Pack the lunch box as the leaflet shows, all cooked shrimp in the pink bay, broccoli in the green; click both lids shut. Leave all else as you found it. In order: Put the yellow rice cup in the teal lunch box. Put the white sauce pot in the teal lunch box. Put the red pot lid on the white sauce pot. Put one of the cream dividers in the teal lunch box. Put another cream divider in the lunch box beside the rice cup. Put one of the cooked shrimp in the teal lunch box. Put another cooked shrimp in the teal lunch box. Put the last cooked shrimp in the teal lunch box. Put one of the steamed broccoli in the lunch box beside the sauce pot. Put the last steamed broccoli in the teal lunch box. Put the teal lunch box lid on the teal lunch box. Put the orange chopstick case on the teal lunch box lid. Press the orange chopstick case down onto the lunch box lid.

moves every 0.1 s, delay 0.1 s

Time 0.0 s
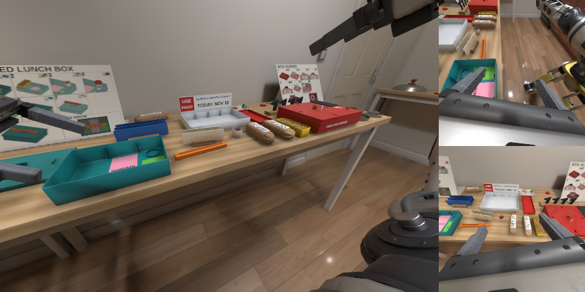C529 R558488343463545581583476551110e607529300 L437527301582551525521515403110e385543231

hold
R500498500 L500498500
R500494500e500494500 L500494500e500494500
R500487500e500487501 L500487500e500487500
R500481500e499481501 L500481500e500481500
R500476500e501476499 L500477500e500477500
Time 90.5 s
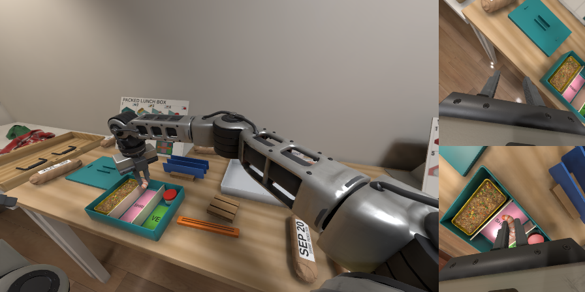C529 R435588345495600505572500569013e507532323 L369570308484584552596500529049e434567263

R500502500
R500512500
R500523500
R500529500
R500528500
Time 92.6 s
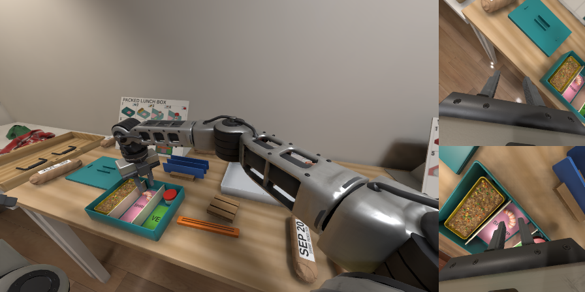C529 R436590345495600505572500569027e508534323 L369570308484584552596500529049e434567263

R535470501501500501500
R546476502502501502500
R550478502
R551479502501501501500
R551479502501501502500
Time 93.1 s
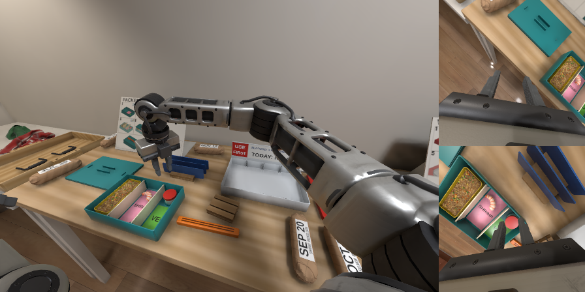C529 R457575346493599508573500568027e529526331 L369570308484584552596500529049e434567263

R551479503502500502500
R551479503502500501500
R550479502501501501500e549493494
R550479502501501501500e550493490
R551479503502501501500
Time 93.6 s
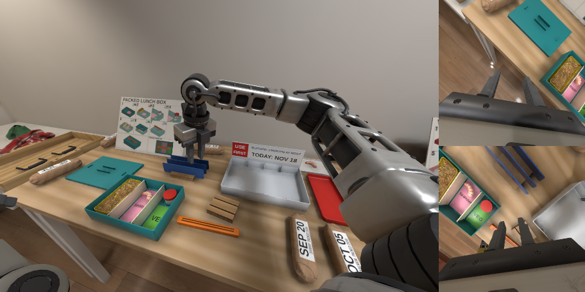C529 R484563347489599512574500567027e557522331 L369570308484584552596500529049e434567263

R551479503502501501500
R551481502501501501500
R551484501501500501500
R552486502502500501500
R552489501502501501500
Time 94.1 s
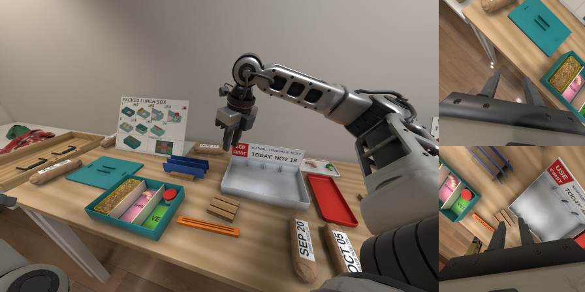C529 R511553347487598516574500567027e582523322 L369570308484584552596500529049e434567263

R553491500501501501500
R553494500501501502500
R553497500502501502500
R554499500502501501500
R554501500502501501500
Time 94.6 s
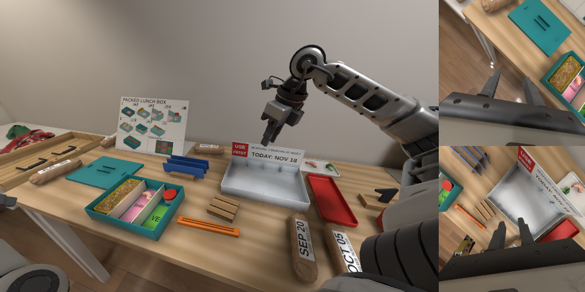C529 R537550347484597519576500566027e602529306 L369570308484584552596500529049e434567263

R553503502
R552506505501500501500e517514468
R549508509502501501500e512515474
R547511512502501501500
R545514516502501501500
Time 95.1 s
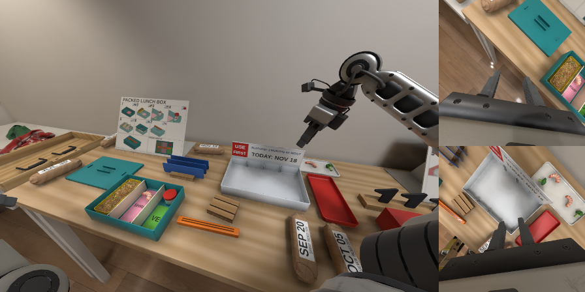C529 R567552350481596523576500565027e613537289 L369570308484584552596500529049e434567263

R543517521502501501500
R541518525502501501500
R539521528502501501500
R537523531502500501500e498499506
R536524534502500501500e496498511
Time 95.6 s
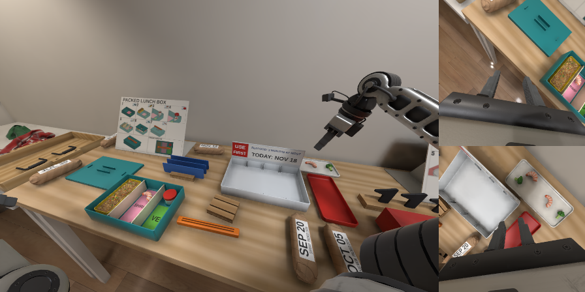C529 R590562362479594526577500563027e615539283 L369570308484584552596500529049e434567263

R535524535502501502500e494496515
R535524535502501502500e491495519
R535524535503501501500
R531525531
R525526525502501501500
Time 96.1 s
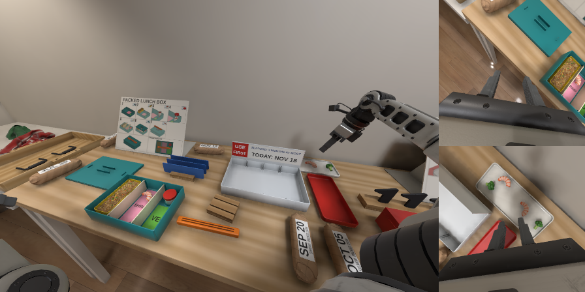C529 R609575380476593529578501563027e611536292 L369570308484584552596500529049e434567263

R516523517
R507519509
R501513503
hold
hold
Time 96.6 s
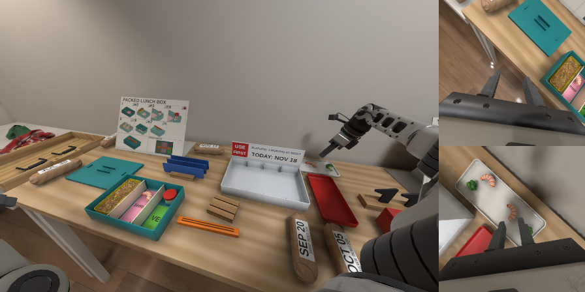C529 R615585385475592530578501562027e607534300 L369570308484584552596500529049e434567263

hold
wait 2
R497509504500507500509
R494519508500514500500
R493524510500517500500
R494523510500515500500
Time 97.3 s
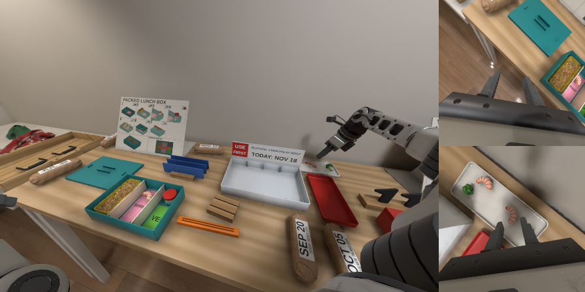C529 R614589387479592533584500554036e607534300 L369570308484584552596500529049e434567263

R495522508500510500500
R497522506500505500500
R499518504
R499513503
R499506502501500499500
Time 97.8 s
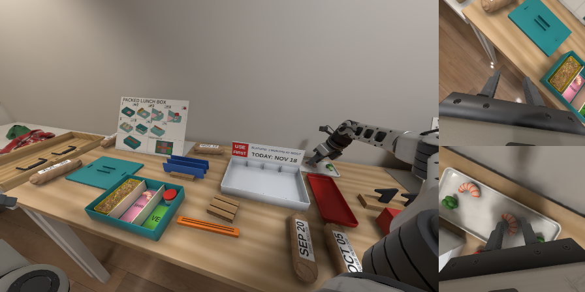C529 R612600391484592535592501540036e605535303 L369570308484584552596500529049e434567263

hold
R501500500500500500500
R500500500
hold
R500500500500500500497
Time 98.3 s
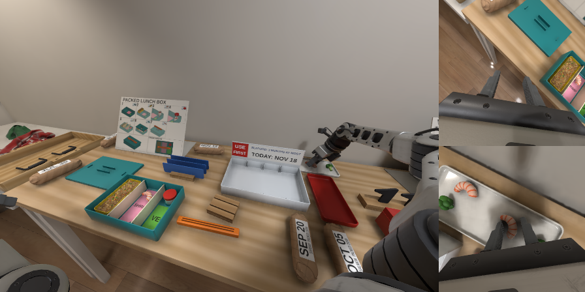C529 R612603391485592536592500540036e604535303 L369570308484584552596500529049e434567263

hold
R500500500500500500497
hold
R500500500500500500497
hold
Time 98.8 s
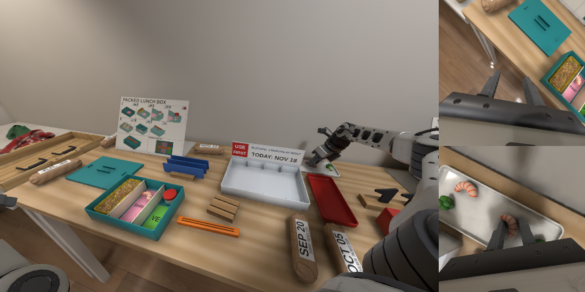C529 R611603391485592536592500540030e604535303 L369570308484584552596500529049e434567263

R500500500500500500497
hold
R500500500500500500497
hold
R500500500500500500497
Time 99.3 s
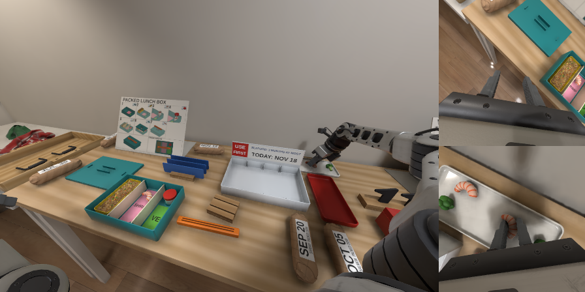C529 R612603391485592536592500540021e604535303 L369570308484584552596500529049e434567263

hold
R500500500500500500497
hold
R500500500500500500497
hold
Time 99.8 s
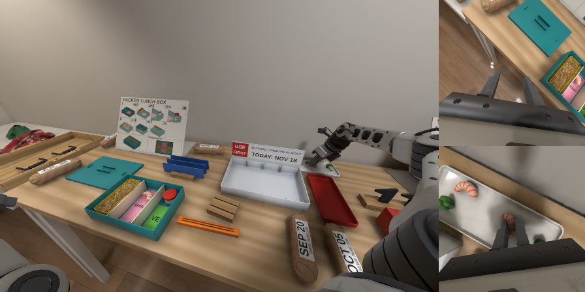C529 R612603391485592536592500540016e604535303 L369570308484584552596500529049e434567263

hold
hold
R499480500
R498461500
R491455500
R482459500500499500500
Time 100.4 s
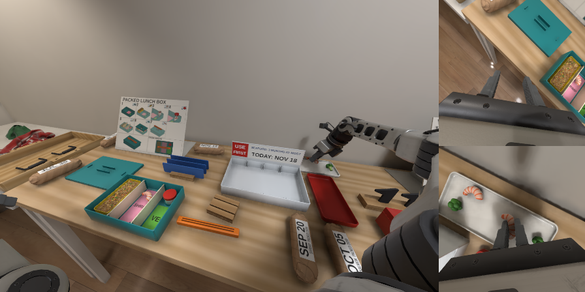C529 R611594391485592536592500540013e606534302 L369570308484584552596500529049e434567263

R470463501500498500500
R462465500500498500500
R457467500500497500500
R455468500500497500500
R454470499500497501500
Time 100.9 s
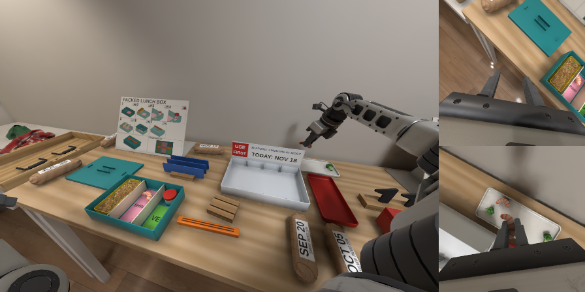C529 R595574392484592536590499543013e607533301 L369570308484584552596500529049e434567263

R454471498500497501500
R454475496499497500500
R453478495499497500500
R452482493500497500500
R451486490500498500500e491492509
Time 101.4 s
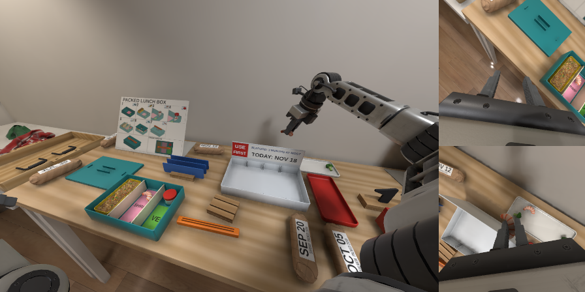C529 R570560390482592534588500548013e602531306 L369570308484584552596500529049e434567263

R450490488500498500500e490492509
R449493486500497501500e489493511
R449496485500497501500e488493511
R448497484500497500500
R447498483500497500500
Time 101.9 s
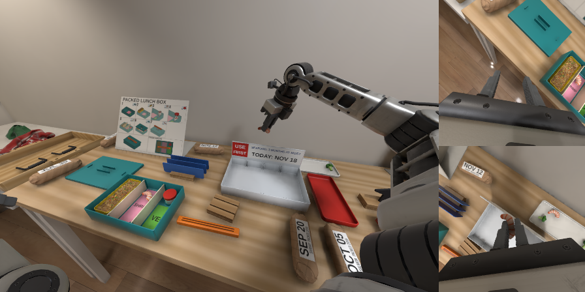C529 R543555384480592534586500551013e597527312 L369570308484584552596500529049e434567263

R447499483499497500500
R448498484500497501500
R448498484500497501500
R448499483500497500500e471486516
R447499483500497500500
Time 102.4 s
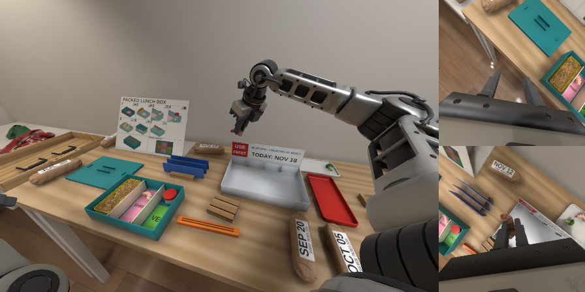C529 R515554375478592533583500556013e586522320 L369570308484584552596500529049e434567263

R447497483500497500500
R448498483
R449500483500498500500
R450503483500497501500
R451505481500497501500
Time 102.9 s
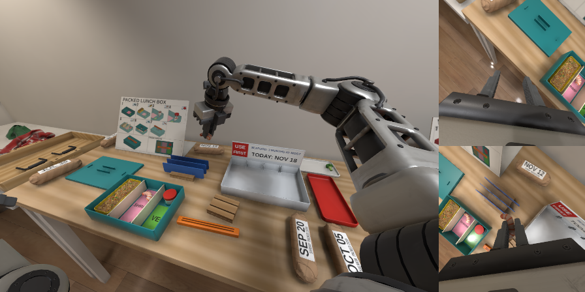C529 R487553366478592531580499559013e567516328 L369570308484584552596500529049e434567263

R453508480500497500500e463494505
R455513478500497500500e463497504
R456516477500497500500e463501503
R458520476500497501500e466502501
R460523475500497501500e465505500
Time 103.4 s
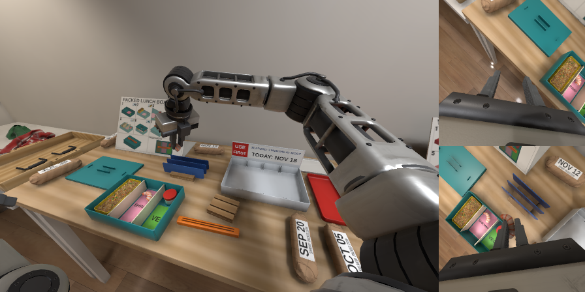C529 R462559355476592530577500564013e547515331 L369570308484584552596500529049e434567263

R462526473500498500500e466509499
R463528472500497500500e464510497
R463530472e465511495
R464529474500497500500e464512493
R470529477
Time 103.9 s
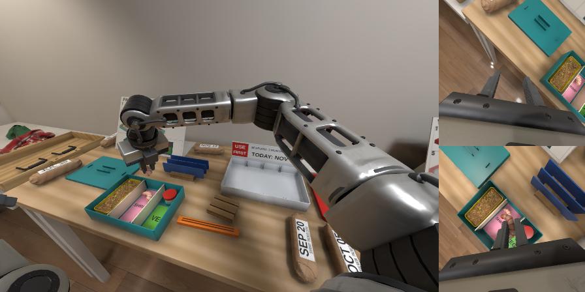C529 R441573341474592529574500567013e527519330 L369570308484584552596500529049e434567263

R478528483500498501500
R488524491
R496517497
R500509500
hold
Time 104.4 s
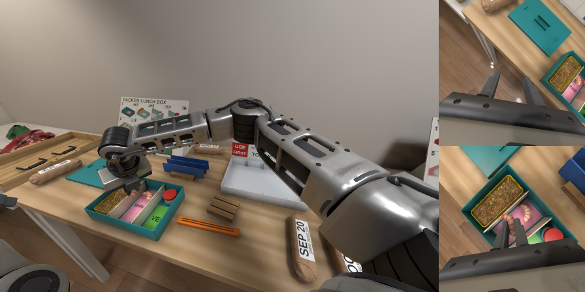C529 R431586334473592528572500569013e517525327 L369570308484584552596500529049e434567263

hold
hold
hold
R500512501
R500524501
R500530500500501500500
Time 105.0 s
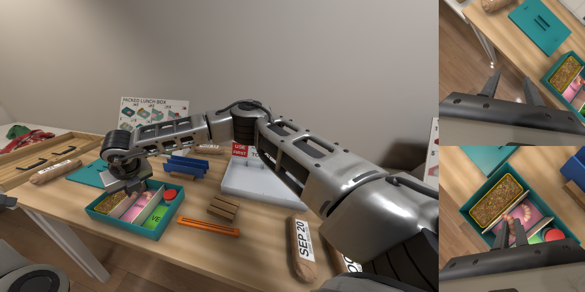C529 R431587334473592528572500569013e517527328 L369570308484584552596500529049e434567263

R500527500
R501523500
R501516500
R500509500
hold
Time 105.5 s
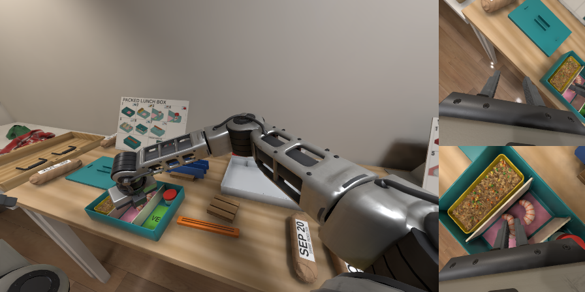C529 R431602334473592528573500569013e516534327 L369570308484584552596500529049e434567263

hold
hold
R500500500500500499514
hold
hold
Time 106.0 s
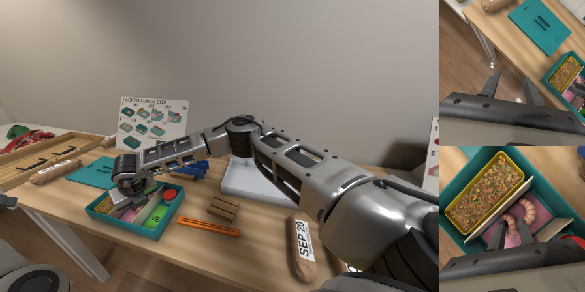C529 R431602334473592528573500569027e515534327 L369570308484584552596500529049e434567263

hold
R500488500
R500469500
R502455502
R506454506e511474502
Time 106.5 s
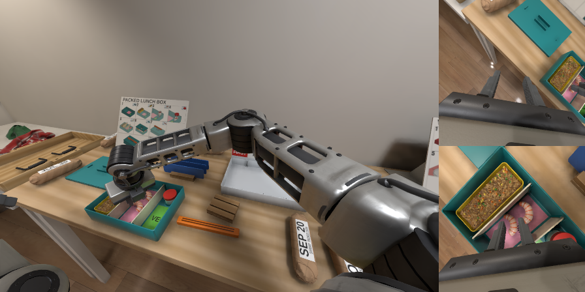C529 R431597334474592528573500569027e516531327 L369570308484584552596500529049e434567263

R515460514501500501500
R526468524501499501500
R533473531501499501500
R536475533501499501500
R537476532501499501500
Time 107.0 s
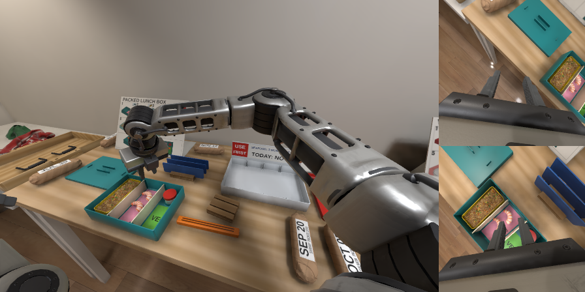C529 R443575345472591529572500569027e529521330 L369569308484584552596500529049e434567263

R538478532501499501500
R540481531501499501500
R542484529
R543487527501498501500e539499497
R545489526e541499494
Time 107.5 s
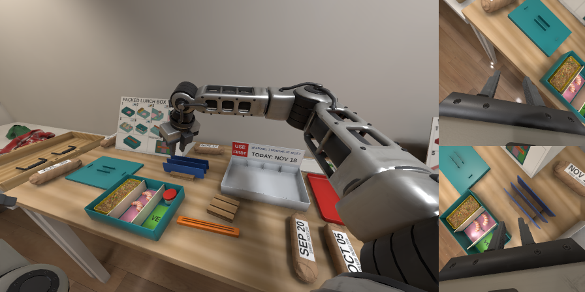C529 R465564361469590530571500571027e550519332 L369569308484584552596500529049e434567263

R547493524501499501500
R549496522501499501500
R550498522
R551498521501499501500
R551499521
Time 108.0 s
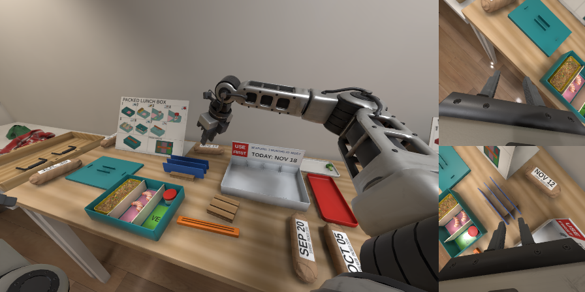C529 R491561373467589531569500573027e572521327 L369570308484584552596500529049e434567263

R551499521501499501500
R551499521501499501500
R551499521501499501500
R551499520501499500500
R551499520501499500500
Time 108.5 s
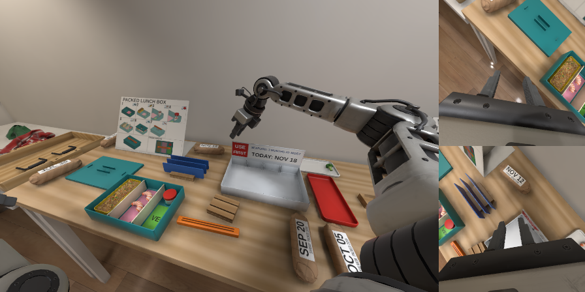C529 R518561384464588532567501574027e588526319 L369570308484584552596500529049e434567263

R551499520501499501500
R552500520501499501500
R551503518501498501500
R550507515501498501500
R550510513
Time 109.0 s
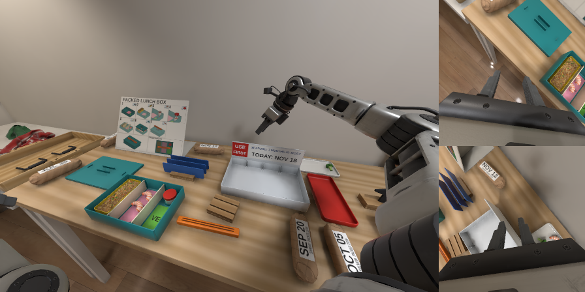C529 R546561394461586532565501576027e596529313 L369570308484584552596500529049e434567263

R551512510502499501500
R550516508
R550520506501499501500
R549522504501499501500
R550524502
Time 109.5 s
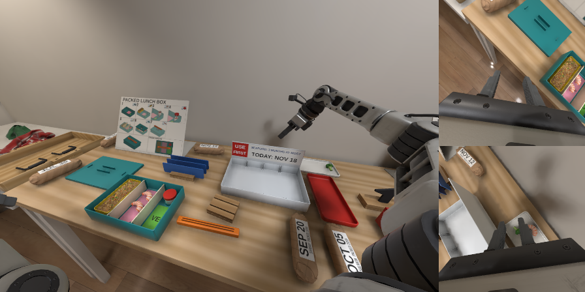C529 R573570398459585533563501577027e600531309 L369570308484584552596500529049e434567263

R545525501501499500500
R535526501501499500500
R523524502501499500500
R510520501
R502513500
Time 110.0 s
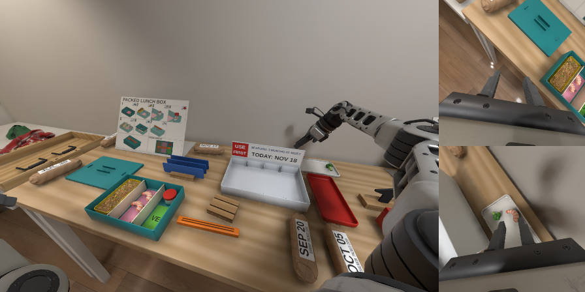C529 R592583399457584534562500578027e599534310 L369570308484584552596500529049e434567263

hold
R500501500
hold
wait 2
R494517507500507500500
R489533513500513500500
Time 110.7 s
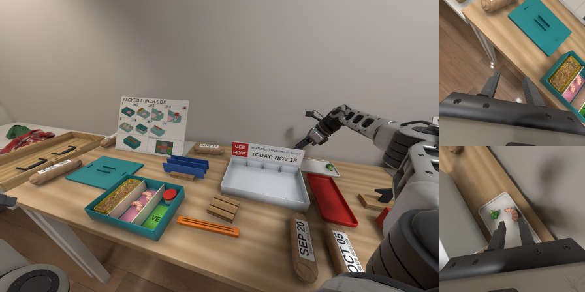C529 R592585399458584534562500578027e599534310 L369570308484584552596500529049e434567263

R489536512500511500500
R493528508
R496520505500502500500
R497514503
R499507501
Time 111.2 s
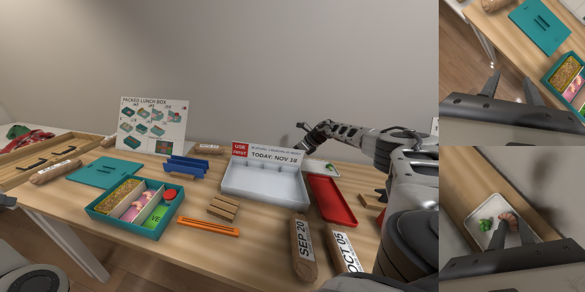C529 R587600404463584540573500569027e596538313 L369570308484584552596500529049e434567263

hold
hold
hold
R500501501
R500489501
R500475500
